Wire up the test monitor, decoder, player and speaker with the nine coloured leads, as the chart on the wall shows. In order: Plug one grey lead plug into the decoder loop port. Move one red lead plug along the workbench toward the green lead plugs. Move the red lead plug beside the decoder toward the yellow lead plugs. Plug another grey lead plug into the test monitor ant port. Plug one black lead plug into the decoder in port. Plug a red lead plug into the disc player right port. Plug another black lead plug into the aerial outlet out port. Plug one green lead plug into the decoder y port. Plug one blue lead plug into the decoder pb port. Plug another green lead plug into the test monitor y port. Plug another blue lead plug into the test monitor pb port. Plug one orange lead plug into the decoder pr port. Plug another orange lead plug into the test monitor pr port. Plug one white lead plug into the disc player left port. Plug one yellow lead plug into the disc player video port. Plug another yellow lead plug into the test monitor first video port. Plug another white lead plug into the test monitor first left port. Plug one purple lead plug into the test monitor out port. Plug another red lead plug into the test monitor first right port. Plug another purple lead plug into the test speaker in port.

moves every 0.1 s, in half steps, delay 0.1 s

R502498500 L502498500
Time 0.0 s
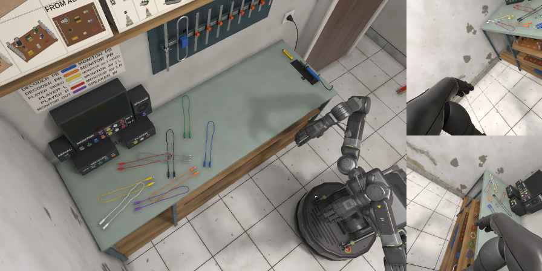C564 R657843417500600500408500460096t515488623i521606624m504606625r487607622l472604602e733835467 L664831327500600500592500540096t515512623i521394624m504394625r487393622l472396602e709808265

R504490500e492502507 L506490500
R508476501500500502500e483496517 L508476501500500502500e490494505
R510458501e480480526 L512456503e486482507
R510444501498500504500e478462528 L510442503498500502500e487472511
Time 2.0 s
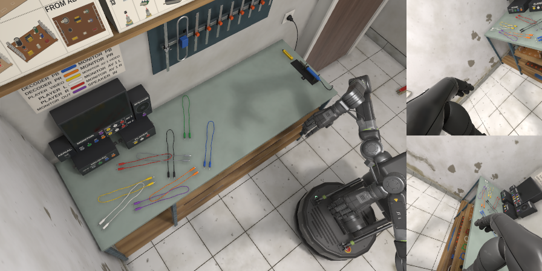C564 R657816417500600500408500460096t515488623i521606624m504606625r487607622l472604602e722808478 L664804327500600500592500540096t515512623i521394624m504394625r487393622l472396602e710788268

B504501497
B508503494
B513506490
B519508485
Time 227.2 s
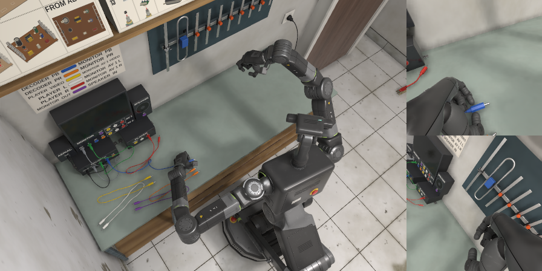C564 R567769462500600500417500556008t518531606i518564608m507543574r490540566l478539560e647771446 L509901409547586517534500406006t518469606i518438607m506457575r490460566l479461560e506834306

Li500504500
Li500504501
Lt499502500i500501500
Lt500497498i501504498m500500498r500500498l500500499
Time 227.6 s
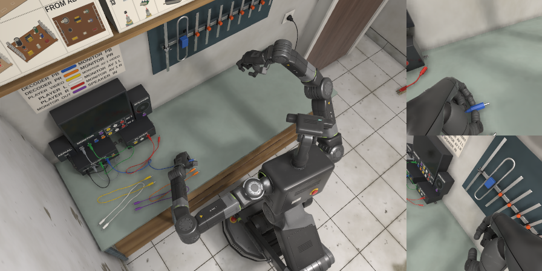C564 R567769462500600500417500556008t518531606i518564608m507543574r490540566l478539560e647771446 L509901409547586517534501406001t518466606i518442608m506457575r490460566l479461560e506834306

L504500498498500500500t500492496i501508496m500500497r500500497l501500497
Lt500491496i501509496m500500497
L500494498m500500497r500500497l501499497
L498488498m500500497r500500497
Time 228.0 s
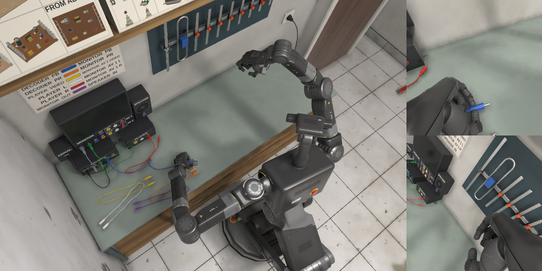C564 R567769462500600500417500556008t518531606i518564608m507543574r490540566l478539560e647771446 L509902409547587517534500406000t518465605i519443607m506457572r490460563l479461557e506834306

L496478498t501493497i502507497m500500497r500500497l500500498
L494468498t501496498i501504498m500500497r500500497l500500498
L492458497t500497499m500500497l500500498
L490454497i500503498m500500497r500499497l500499498
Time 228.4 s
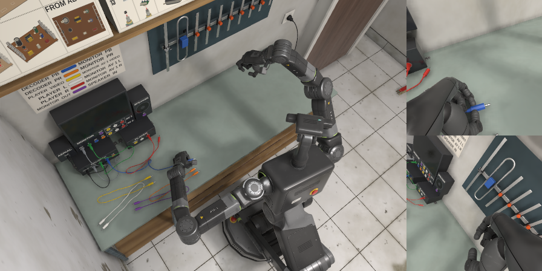C564 R566769462500600500417500556008t518531606i518564608m507543574r490540566l478539560e647771446 L507898409547587517534500406000t518465606i519443608m507457568r490460560l479460554e507834305

L492460497m500500497l500499498
L494470498m500499498
L498482498t501496498i501504498r500499499l500499499
hold
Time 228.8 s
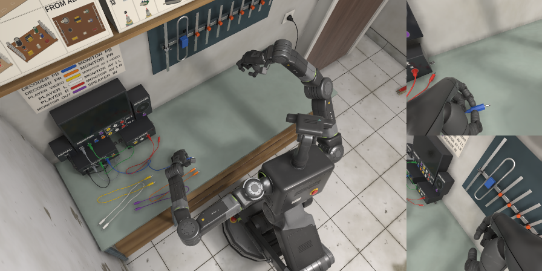C564 R567769462500600500417500556008t518531606i518564608m507543574r490540566l478539560e647771446 L505891408547587517534500406000t517465606i519443607m507456564r490459557l478459552e508835303

L502496500
Lr499499499
hold
L496486498502498500500
L484468497502494500500
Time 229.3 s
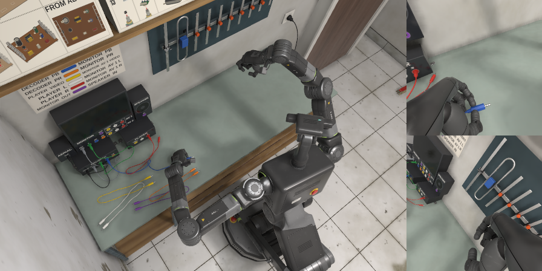C564 R567769462500600500417500556008t518531606i518564608m507543574r490540566l478539560e647771446 L505891408547587517534500406001t518465606i519443607m507456564r490458556l478458551e508835303

L462450495504484502500
L435438493506470504500
L411436491508458505500
L393438490511448507500e515506481
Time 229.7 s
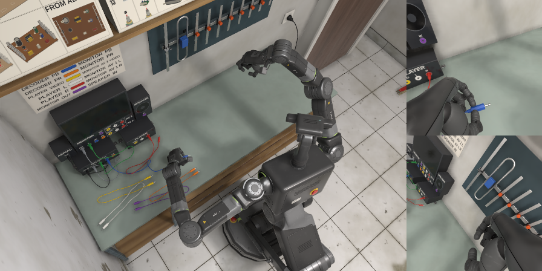C564 R567769462500600500417500556008t518531606i518564608m507543574r490540566l478539560e647771446 L498883408544586524543502410001t518465606i519443607m507456564r490458556l478458551e510835300

L385446488511442509500r500499500e509506489
L383454491511438511500m500499499e506502494
L381458491511436513500t500494498i500505498e496496504
L381464491509436513500t500493497i500506497e491492511
